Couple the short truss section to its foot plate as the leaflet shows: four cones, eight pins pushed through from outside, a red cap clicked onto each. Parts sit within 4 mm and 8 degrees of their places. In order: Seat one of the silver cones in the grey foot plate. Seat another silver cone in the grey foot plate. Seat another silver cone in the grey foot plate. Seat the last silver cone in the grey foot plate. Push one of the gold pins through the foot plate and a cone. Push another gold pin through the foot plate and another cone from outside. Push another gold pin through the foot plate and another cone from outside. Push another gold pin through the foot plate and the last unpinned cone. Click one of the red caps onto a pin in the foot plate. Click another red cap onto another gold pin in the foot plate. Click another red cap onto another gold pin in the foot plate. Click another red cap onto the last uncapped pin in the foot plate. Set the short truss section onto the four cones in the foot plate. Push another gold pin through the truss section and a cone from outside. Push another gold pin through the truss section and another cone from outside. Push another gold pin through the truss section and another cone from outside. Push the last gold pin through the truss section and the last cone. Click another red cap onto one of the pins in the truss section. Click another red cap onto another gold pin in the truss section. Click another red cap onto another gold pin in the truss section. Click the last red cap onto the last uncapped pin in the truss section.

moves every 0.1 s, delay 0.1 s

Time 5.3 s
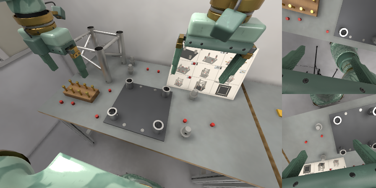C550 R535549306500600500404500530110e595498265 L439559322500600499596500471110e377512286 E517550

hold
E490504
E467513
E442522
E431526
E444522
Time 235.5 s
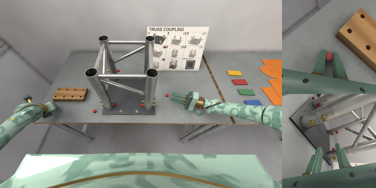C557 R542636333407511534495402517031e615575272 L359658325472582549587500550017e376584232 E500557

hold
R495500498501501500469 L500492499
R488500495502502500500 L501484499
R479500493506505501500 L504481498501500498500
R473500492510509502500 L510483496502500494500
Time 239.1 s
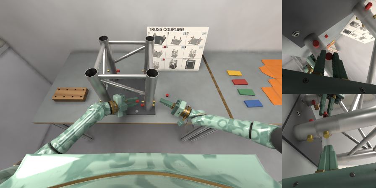C557 R524636328414500550500400500000e610587263 L493638326582537544500423564017e408608244 E500557

R490500499 L508501499
R491500499 L508500500
R492499499 L507500500
R492499500 L506500500
R493499501 L505499499
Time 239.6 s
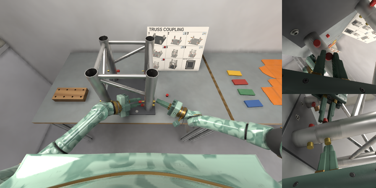C557 R519636327414500551500400500000e608589263 L497639326582538543501423564017e411609244 E500557

R495500501 L503499499
L501500500
hold
R495500501500500500500
hold
hold
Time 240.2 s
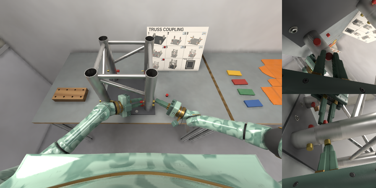C557 R518636328414500551500400500000e607589263 L498639326582538543501423564017e411609245 E500557

L498500501
hold
L498501501
hold
hold
R493500501 L501500500
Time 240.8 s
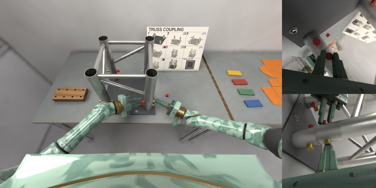C557 R518636328414500551500400500000e607589264 L498639326582537543501423564017e411609245 E500557

R492500502 L504500500
R490500502 L506501501
R489500502 L506501501
R488500502 L508502501
L510502501
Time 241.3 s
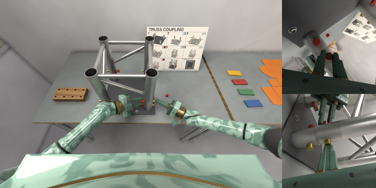C557 R519636328414500551500400500000e607589264 L499639326582538544501423564017e412609245 E500557

hold
hold
R491500502 L505501500
R494500501 L500501499
R498500500 L498500499
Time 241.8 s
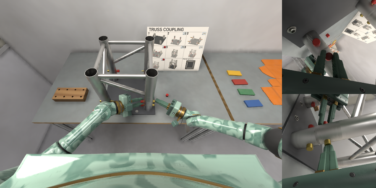C557 R518636327414500551501400500000e607589263 L499639326582538544501423564017e412609244 E500557

R502500500 L496500498
R505500499
R507499499
hold
R501499500
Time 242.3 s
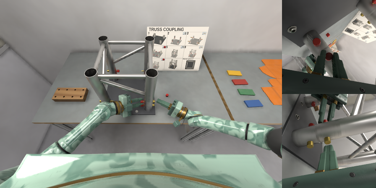C557 R521636327414500551500400500000e609588263 L499639326582537543501424564017e412609244 E500557

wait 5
R499500499
hold
hold
hold
L496500499500500500514
hold
hold
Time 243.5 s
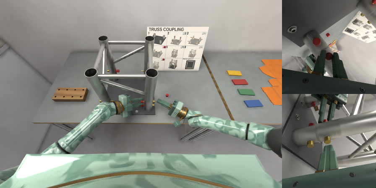C557 R521636327414500551500400500000e609588263 L499639325582537543501424564031e411609244 E500557

L499499500
R504500500500500500540 L496499500
R511500500500500500540 L488499499
R521500501502499497532 L482499493
R530500504505498491500 L480499484
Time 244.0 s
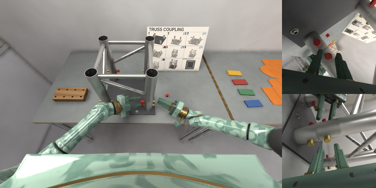C557 R524636327414500551500400500042e611586262 L495639325582537543501424564031e407608243 E500557

R531500506510495484500 L482498475
R525500508514490479500 L484498468500499499500
R517501509516486476500 L485497464e483491466
R511502508516483476500 L484496463
R509502507517481476500 L478491465498500500500
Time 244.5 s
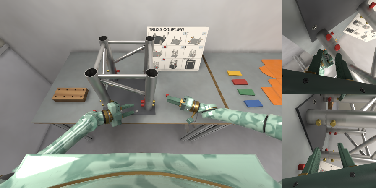C557 R537637331409523536466410471042e617574269 L485637308582537544500424565031e397603228 E500557

R507502506517479478500 L467484469496499500500
R506502506518479479500 L457479475492497499500
R506502506518480480500 L449480482487496497500
R507503507519480480500 L446486491485496499500
R506504508520480480500 L448496502486497506500
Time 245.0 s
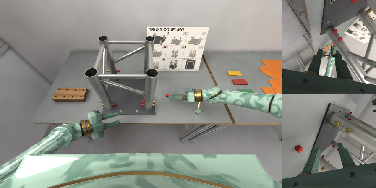C557 R541638334413546516455440434042e616564279 L465629296580542542495434575031e375581221 E500557

R506505509520480480500 L451506516487498510500
R507505509519480481500 L453513531490498509500
R507506511518478481500 L457515540493498507500e501505520
R506508514517477481500 L465515543496499504500e508517519
R504510516515478483500 L474514540
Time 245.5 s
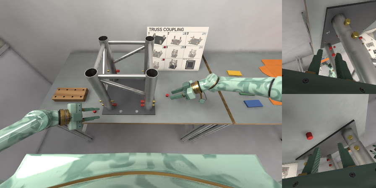C557 R545642341432573506478486403042e610555289 L439634312572560535500449586031e370575232 E500557

R502511519511480486500 L481512534499499501500
R500510518507485490500 L487510527
R498507514503492495500 L491508522
R497504509501497498500 L494506515
L497502506
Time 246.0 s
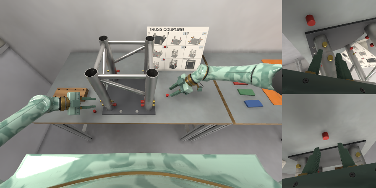C557 R545646348442582500500500400042e600556297 L432639325571561535500450587031e375582241 E500557

L499500501
hold
hold
hold
hold
L501499499
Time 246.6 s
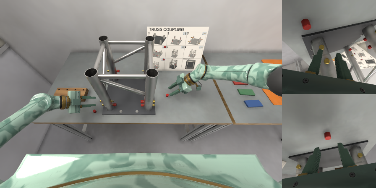C557 R544647349442582500499500400042e600556297 L431640326571561535500450587031e375582241 E500557

hold
hold
hold
R498509499
R496518499
R494522499500499500500
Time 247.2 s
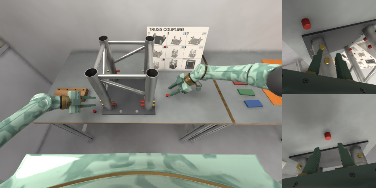C557 R543650349442582500499500400042e598559297 L432640326571561535500450587031e375582241 E500557

R495520500
R496515500
R497510500
R498505500
R499501500
